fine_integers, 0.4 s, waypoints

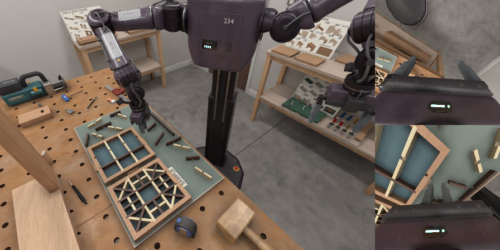R 377 -266 66, 0 0 -100, -98 -21 0, 20. L 329 433 291, 0 0 -100, 0 100 0, 110. Base. Camera 906 192 702, -67 -29 -68, -38 92 -2
37731,-26630,6554,-24402,19751,-59,1984,32897,43273,29076,-9,-31388,28,11000,0,0,0

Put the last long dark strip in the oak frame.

28147,-25847,6472,-18849,25150,64,1984,32914,43277,29068,-10,-31386,43,11000,-15,-5,-2
